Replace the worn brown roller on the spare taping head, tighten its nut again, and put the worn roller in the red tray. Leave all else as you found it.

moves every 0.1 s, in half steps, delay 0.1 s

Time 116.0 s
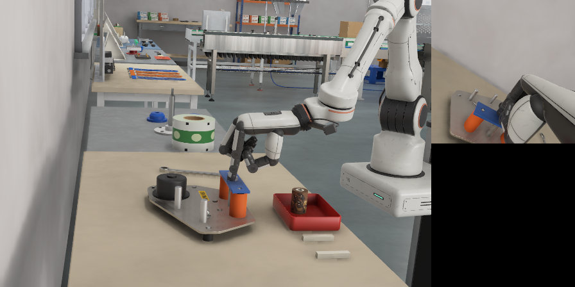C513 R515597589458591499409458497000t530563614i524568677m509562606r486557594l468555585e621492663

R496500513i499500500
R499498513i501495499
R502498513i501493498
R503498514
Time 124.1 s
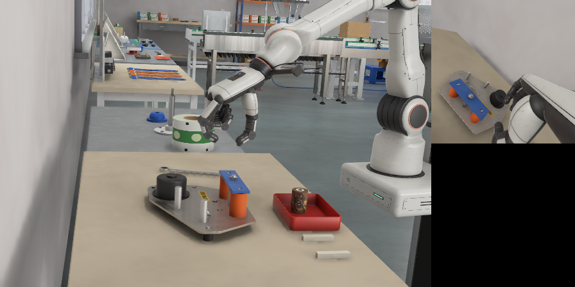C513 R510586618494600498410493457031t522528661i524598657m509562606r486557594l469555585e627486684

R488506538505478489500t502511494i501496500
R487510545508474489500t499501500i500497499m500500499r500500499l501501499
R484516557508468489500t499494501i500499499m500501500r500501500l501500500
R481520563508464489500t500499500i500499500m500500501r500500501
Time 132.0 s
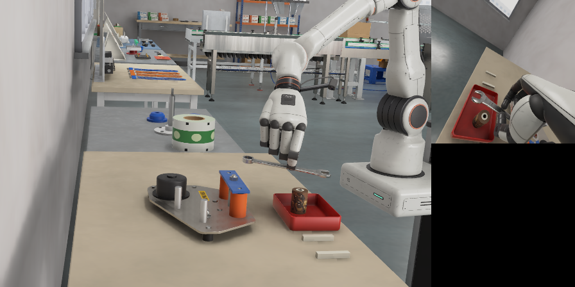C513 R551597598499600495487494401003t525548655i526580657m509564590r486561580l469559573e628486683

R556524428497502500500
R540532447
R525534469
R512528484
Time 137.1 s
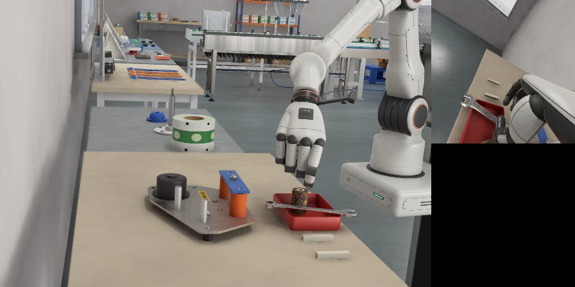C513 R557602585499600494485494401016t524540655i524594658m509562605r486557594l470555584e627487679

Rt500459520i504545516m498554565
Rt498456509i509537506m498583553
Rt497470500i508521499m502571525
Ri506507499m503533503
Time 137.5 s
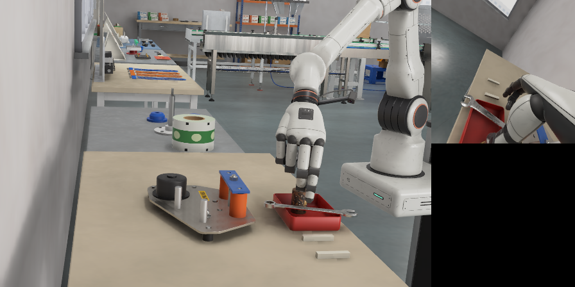C513 R557602585499600494485494401106t524499678i528641678m506611674r486557594l470555584e627487679

Rt499495499m503511499
hold
Rm500504500
Rt500506502i500494501m500493500
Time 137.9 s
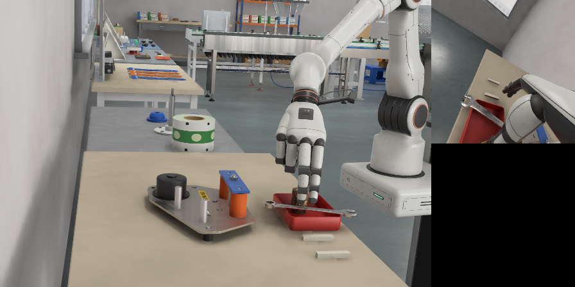C513 R557602585499600494485494401136t521484675i533648677m509648678r486557594l470555584e627487679

Rt500512502i500488501m500488500
R500500503t500515501i500487500m500488500
Ri500490500m500488500
Rt500506500i500489500m500488500
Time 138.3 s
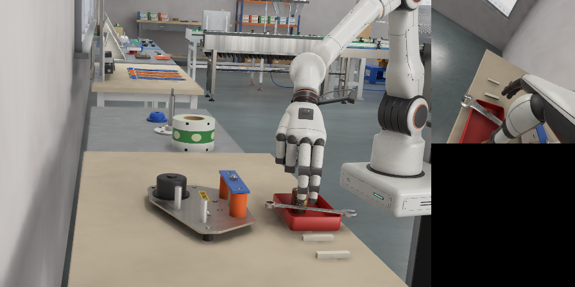C513 R557602585499600494485494401122t521494677i533636678m509638678r486557594l470555584e627487679

Ri500488500m500488500
Rt500501498i500489500m500488500
R501500501t500508499i500489500m500488500
Rt500511500i500489500m500488500
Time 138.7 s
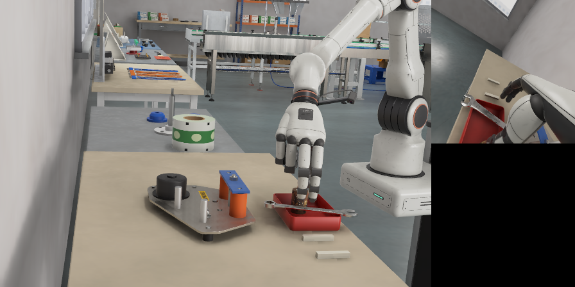C513 R557602585499600494485494401100t522501677i533622678m509623678r486557594l470555584e626487679

Rt500511500i500489500m500488500
R500500503t500512500i500488500m500488500
R500500503500502500500t500511500i500488500m500488500
Rt500511500i500487500m500488500
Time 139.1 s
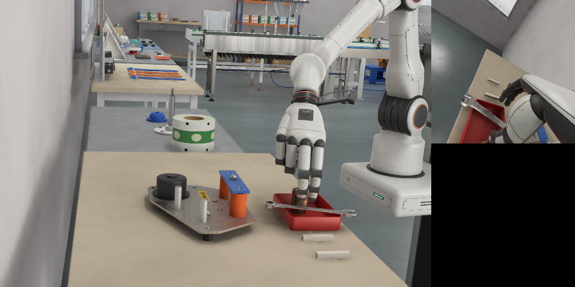C513 R557602585499600494485494401072t522514677i533608678m509607678r486557594l470555584e626487679

Rt500511500i500488500m500488500
R501500504t500511500i500494500m500495500
Rt500511500i500496500m500496500
R501500501t500511500
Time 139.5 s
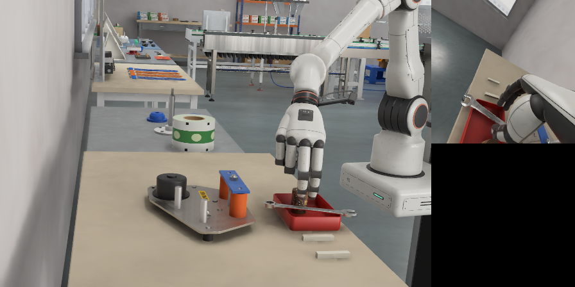C513 R557602585499600494484494401043t522528677i533593678m509593678r486557594l470555584e626487679

Rt500502499i500497499m500498499
R500500503t500510498i500494498m500494498r500500498l500500498
Rt500504500i501500500m500499500r500499500l500500501
R500500503500502500500t500503501i500502501m500501501r500500501l500500501
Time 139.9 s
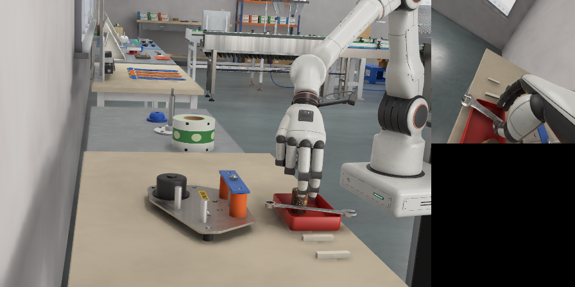C513 R557603585499600494484494401031t522537676i533589677m509590677r486557593l470555584e626487679

Rt500499501i500502501m500502501r500500501
Rt500501500i500501500m500501500
Rm500501500
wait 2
R501504501
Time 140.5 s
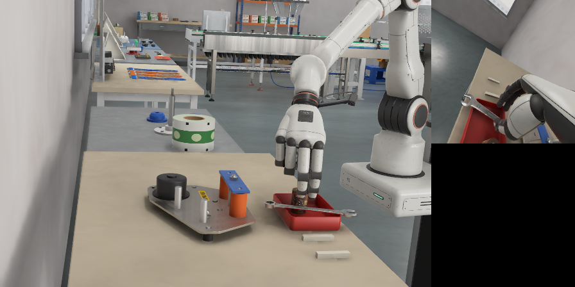C513 R557603585499600494483494402028t522542676i534591678m509591678r486557594l469555585e626487679

R501512501
R500520503
R500522503
R500522503t499504500i500495500m500495500
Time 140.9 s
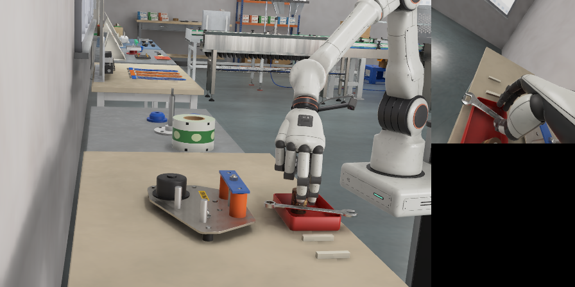C513 R557606585499600494483494402028t522542676i534591678m509591678r486557594l469555585e625488678

R503522503
R503522503t500504500i500495500m500495500
R500520503t500504500i500495500m500495500
R500516503t500504500i500495500m500495500
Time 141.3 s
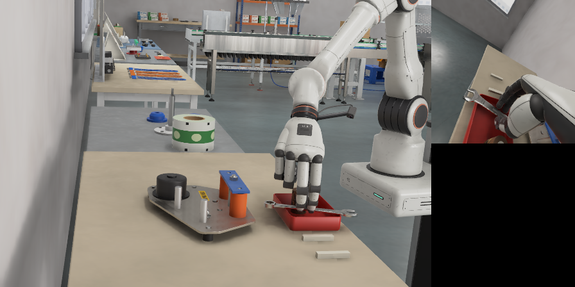C513 R557611585499600494483494402020t521545676i534586678m509587678r486557594l469555585e623488676

Rt500504500i499500500m500495500
Rt500503499i499497499m500498499
Rt501515495i498492497m499494496r500501497l501500497
Rt503525491i498486495m499488494r500500496l501501496
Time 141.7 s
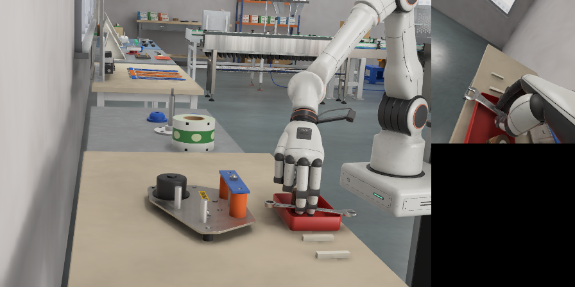C513 R557613585499600494483494402015t521548677i533585678m509583679r486557594l469555585e622489675

Rt503530489i498485495m499486494r500500496
Rr500500496l501501496
Ri497485495m499486494r500500496
Rr500501496l501501497
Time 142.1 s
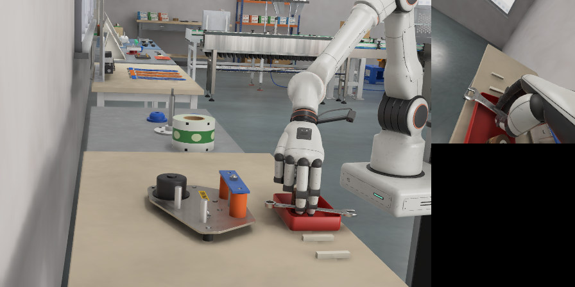C513 R557613585499600494483494402012t521550676i534583678m509582678r486557588l470557580e622489675

Rr500501496l500501497
hold
R500492500r500501496l500501497
R500478500
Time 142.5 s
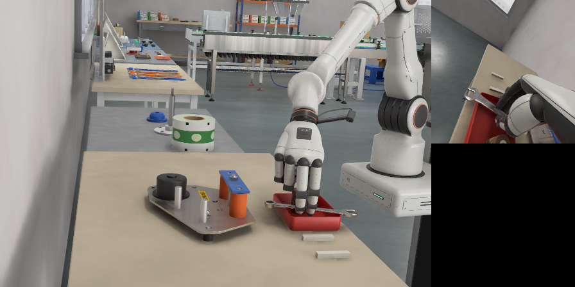C513 R557613585499600494483494402012t521549676i533582678m509582678r486558584l470558576e622489675

R501466501r499501497l500501497
R501462504
R499460504r499502498l500501498
R489452503
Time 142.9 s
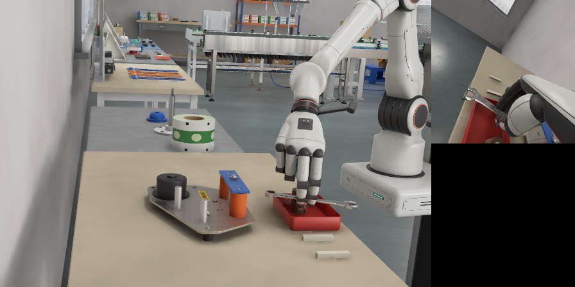C513 R557608585499600494483494402012t521549676i533583678m509582678r486559581l469559573e625488677

R470446505
R442444511500502500500
R415448515
R396458519500502500500
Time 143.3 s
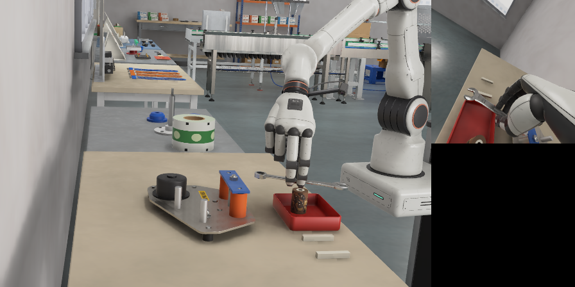C513 R548595586498600494482494402012t521549676i533583678m509582678r485560580l469560572e625487679

R387472519500502500500
R383480520500504500500
R383488520500504500500
R380492520
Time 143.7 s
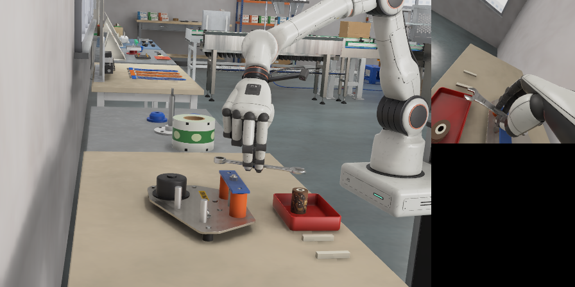C513 R527590590499600494481494402012t521549676i533583678m509582678r485560580l469560572e613492675

R383498520499504501500
R384504522
R391510520500504503500
R410516515
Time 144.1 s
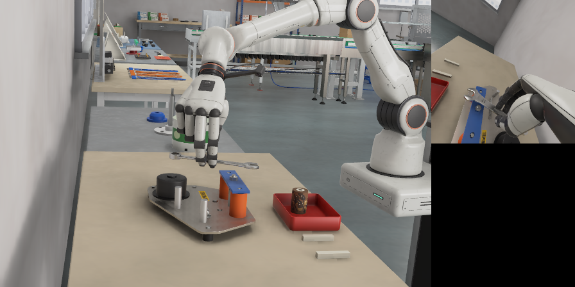C513 R497590595500600494479494402012t521549676i533582678m509582678r485560580l469560572e594502671

R431516511
R456516508497502503500
R477512503
R493506502
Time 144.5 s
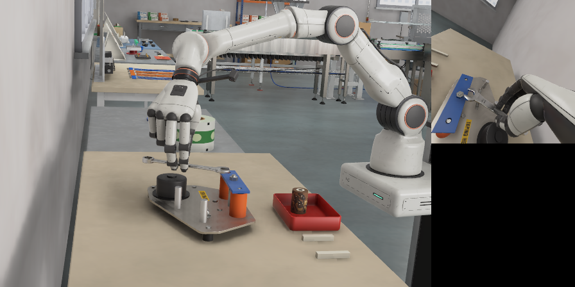C513 R484594597500600494478494403012t521549676i533582678m509582678r485560580l469560572e582512669

hold
hold
hold
hold
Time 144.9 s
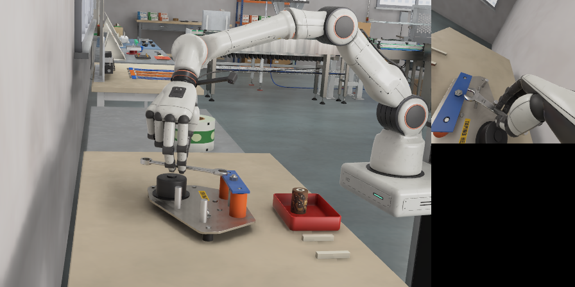C513 R483595597499600494477494403012t521549676i533582678m509582678r485560580l469560572e581513669

R507504504501500499500
R513510507503500494500
R510514507
R504514504500500497500
hold
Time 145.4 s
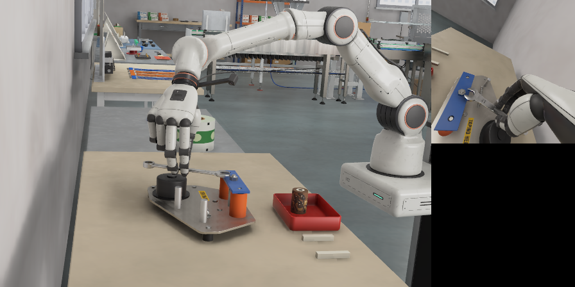C513 R484597598501600495477495403012t521549676i533583678m509582678r485560580l469560572e581513669

R501500501
hold
hold
hold
R506498503499498499500t502529489r500501499
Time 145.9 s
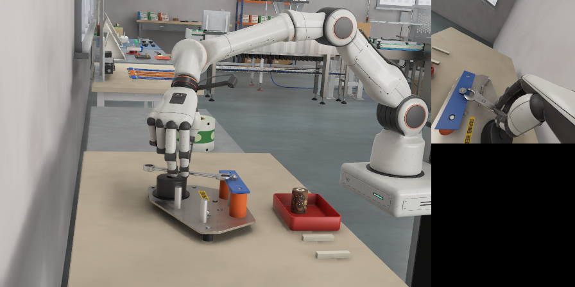C513 R484599598502600495477495403012t521549676i533582678m509582678r485560580l469560572e581514669

R509498503
R511498503
R513496501
R513496501
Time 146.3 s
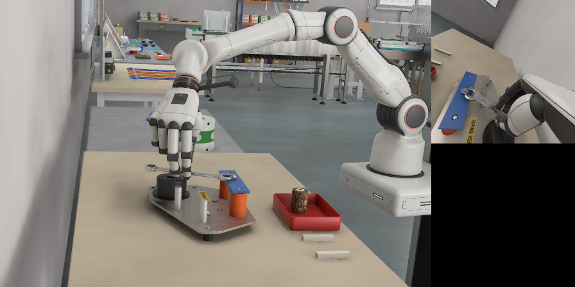C513 R486599598502600494478495403011t521550676i533583678m509582678r486561579l469560572e581513669

R511498503
R509498503
R511496503
R511498503
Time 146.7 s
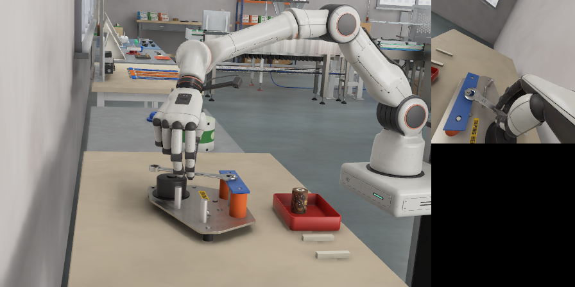C513 R488599598502600494478495403011t521550676i533583678m509582678r486561579l469560572e583511670

R510498501
R507498501
hold
hold
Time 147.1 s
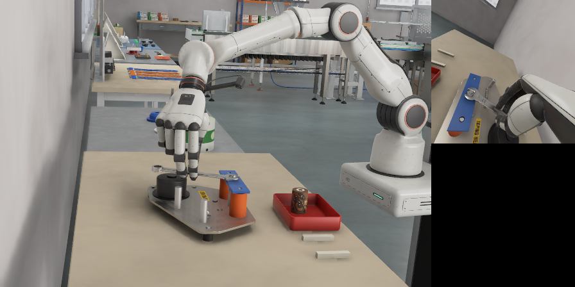C513 R490599598502600494478495403011t521550676i533583678m509582678r486561579l469560572e584510670

hold
R503496508499506499500
R506496514499514499500
R509496522500522500500
R512498528500528500500
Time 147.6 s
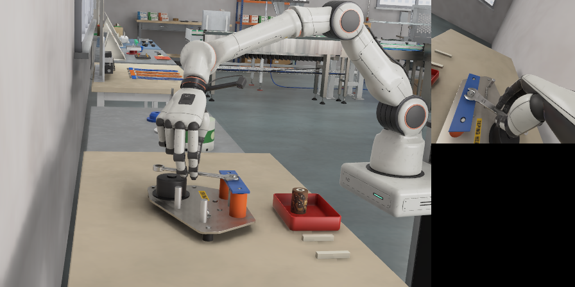C513 R490599599503600494473495404011t521550676i533583678m509582678r486561579l469560572e586508671

R515498531500534500500
R517498534501538501500
R520496534501538501500
R523496534501538501500
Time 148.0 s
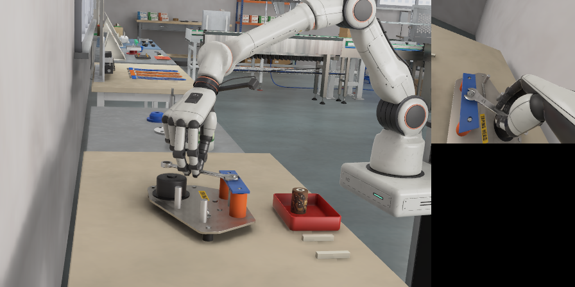C513 R493599605501600493450495414011t521550676i533583678m509582678r486561579l469560572e595500674

R526498531503538500500
R526498528503538500500
R524498524501534499500
R524498521501528499500
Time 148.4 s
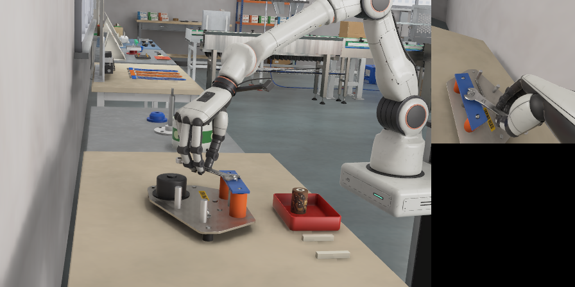C513 R497599610499600493429495430011t521550676i533583678m509582678r486561579l469560572e606494677

R519498515503520500500
R513498510501512501500
R507498507501506501500t501527489
hold
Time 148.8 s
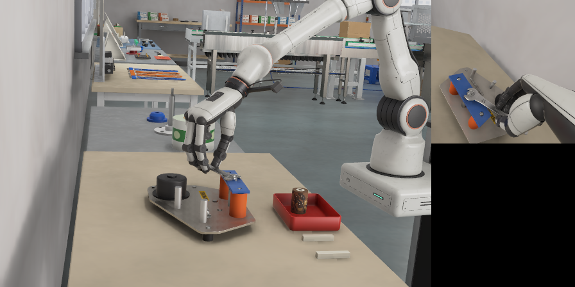C513 R501599614497600493416494446011t521550676i533583678m509582678r486561579l469560572e612491678

hold
hold
R507500507501506499500
R514500511501512499500
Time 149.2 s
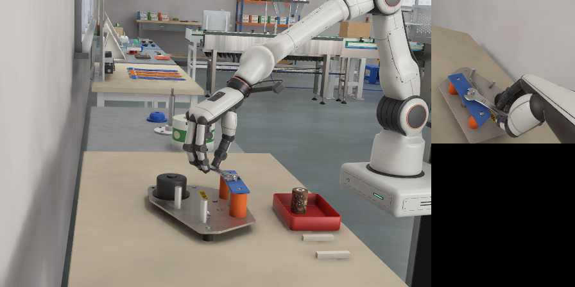C513 R501599614497600494416494447011t521550676i533583678m509583678r486561579l469560572e613491678

R520498514501518499500
R523498514501522499500
R524500512501524499500
R527500512501526499500
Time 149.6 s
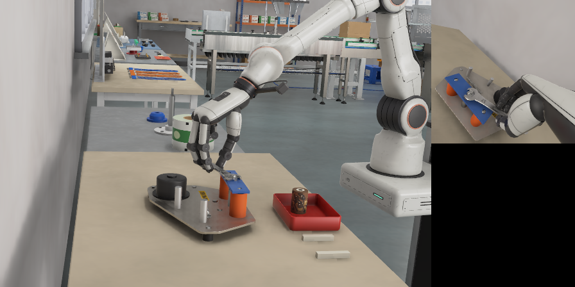C513 R503599615497600494410494456011t521550675i533583678m509583678r486561579l469560572e617490679

R527500512501526499500
R528500511501526499500
R528500511503526497500
R524500510504520499500
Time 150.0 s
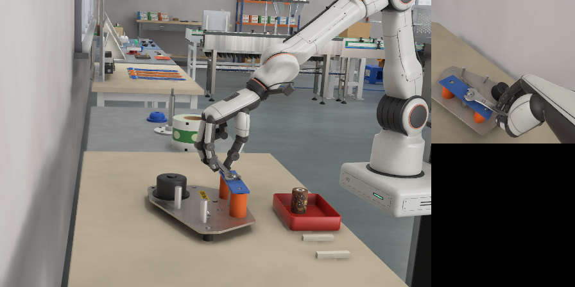C513 R509599617495600494403494477011t520551675i533584678m509583678r486561579l469560572e622488680

R520500508504514499500t502525491i498483494m499484493
R513500507501508499500
R509500506501504499500
hold
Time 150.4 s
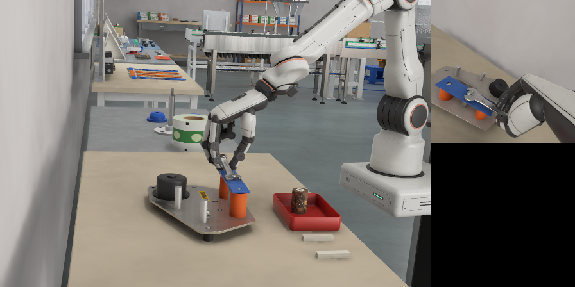C513 R511599618494600495401494488011t521551675i534584679m509584678r486561579l469560572e624488680

hold
R511502505501506499500
R518502507501512499500
R526500505501518499500
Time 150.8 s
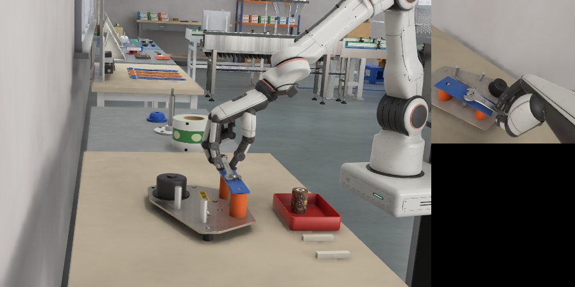C513 R512599618494600495401494489011t521551675i535584679m509584678r486561579l469560572e624488679

R530500507503524497500
R531500505503526497500
R530500504501526499500
R525502502501520499500i496483493m499483491
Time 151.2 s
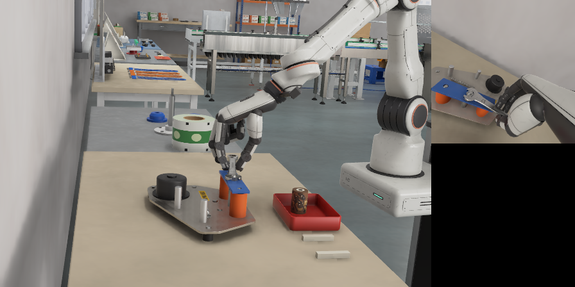C513 R516599618494600497400494504011t521551675i535584679m509584679r486561579l469560572e626487679

R520502503503512497500
R516500504501506496500
R511500505
hold
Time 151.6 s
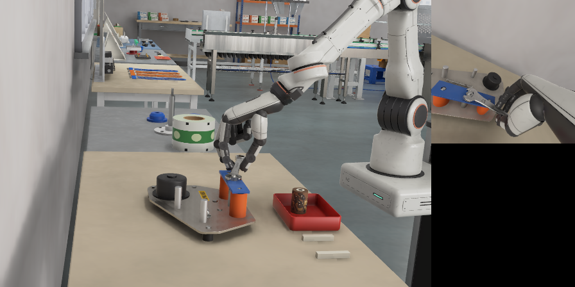C513 R519599618493600497402494517011t521552675i534585678m509585678r486561579l469560572e626487678

Rt502523491i496481493m499481491
R510500504501502499500
R514500503501508499500
R520500503501514499500
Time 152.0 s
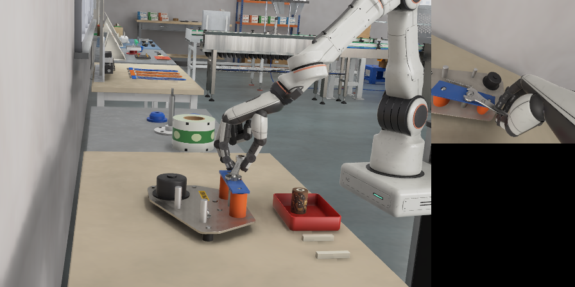C513 R519599618493600498402494518011t521552675i534585678m509585678r486561579l469560572e626487678

R527500501501518499500
R528502500500522497500
R525502500500520497500
R521500501503514497500
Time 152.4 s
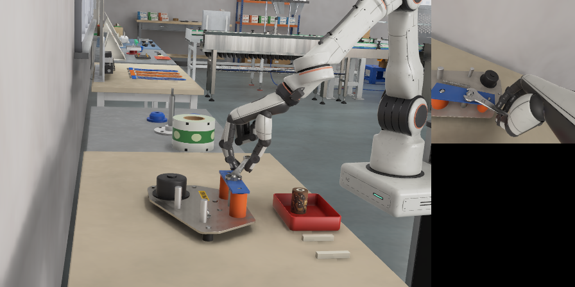C513 R522599617493600498405494530011t521552675i534585678m509585678r486561579l469560572e626488676

R518500501503508497500t504525490i497483494m499483493
hold
hold
hold
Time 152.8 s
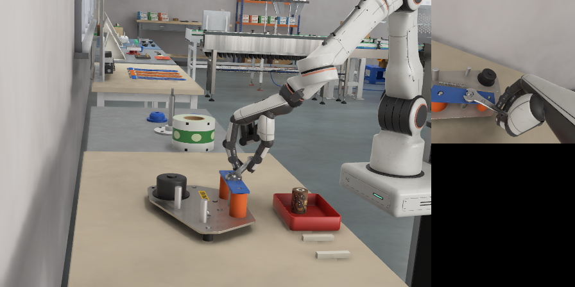C513 R524599617492600499407493536011t521553675i534586679m509586679r486561579l469560572e626488675

R506502506500496497500
R502502507500492497500
R500500508500492497500
R499500507500492497500
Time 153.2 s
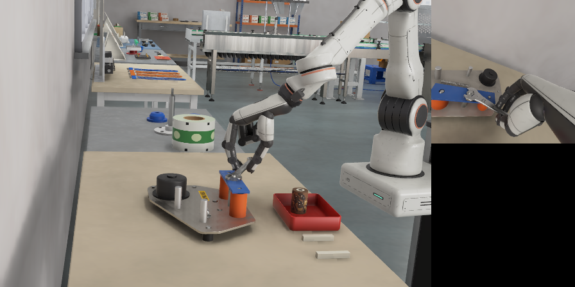C513 R523599617493600499405494532011t522553675i534586679m509586679r486561579l469560572e626488676

hold
hold
hold
R500498506501498499500
R496498507501494499500t502526490
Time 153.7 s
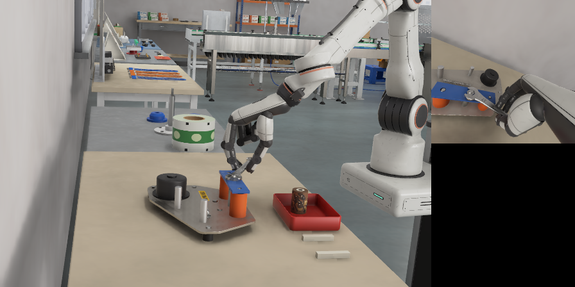C513 R523599617494600498404495529011t522552675i534585679m509585679r486561579l469560572e626488676

R494498509500492500500
R495498511500494500500
R497498511500496500500
R499498513
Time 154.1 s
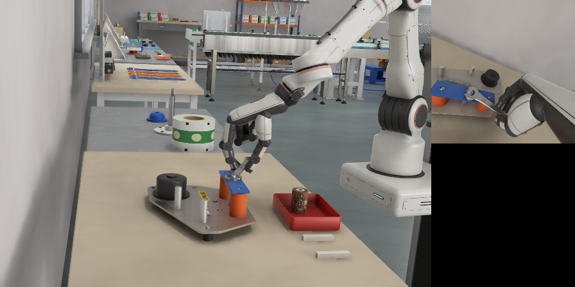C513 R522599618494600498403495525011t522552675i534585678m509584678r486561579l469560572e626487677

R500496514
R500496514
R502496513
R500498511
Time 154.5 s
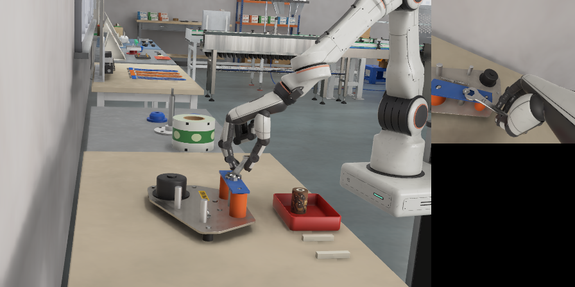C513 R521599621494600498403495524011t522552675i534584678m509584678r486561579l469560572e627487678

R500498508
R500498506
hold
hold
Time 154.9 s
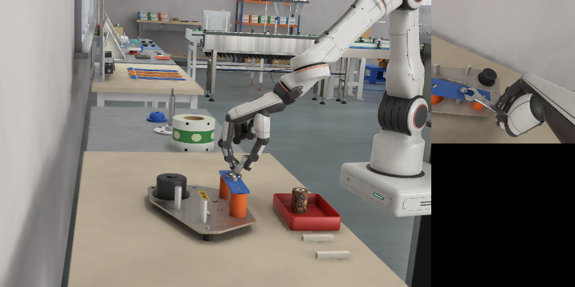C513 R521599622494600498403495524011t521552675i534584678m509584678r486561579l469560572e628487679

R502490513500500503500
R499480524500498503500t502527489
R496466530499494501500
R493458530499490499500
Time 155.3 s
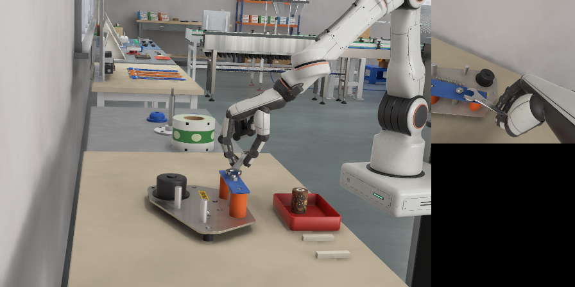C513 R521597625493600498403493523011t521552675i534584678m509584678r486561579l469560572e629486681

R485468533500478494500
R477484539501466493500
R475494540500464494500
R477500539499466496500
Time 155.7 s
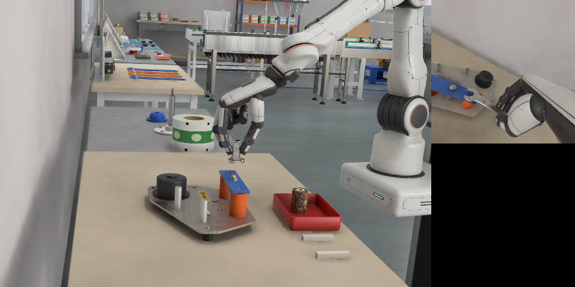C513 R517592632498600498400498503011t521551675i534584678m509584678r486561579l469560572e633485686

R478502534499470496500
R479504530500474497500
R485504527501476499500
R486504526501476499500
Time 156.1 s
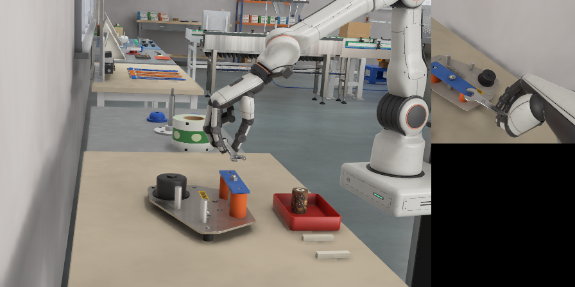C513 R513593639502600498402501481011t521551675i534584678m509584678r486561579l469560572e631486687

R485504524499478499500
R483506526499478499500
R486508526501476499500
R486506526500476500500
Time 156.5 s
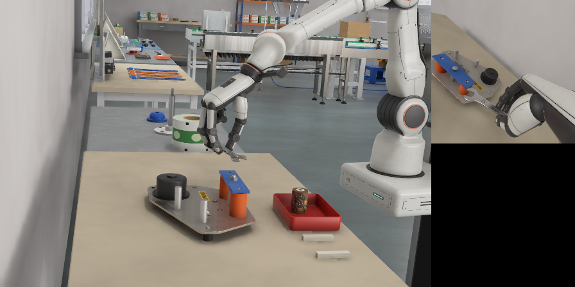C513 R509594644503600499407503464011t521551675i534584678m509584678r486561579l469560572e627486687

R486508526500476500500
R482512533500472500500
R478514537500466500500
R475518543500460500500
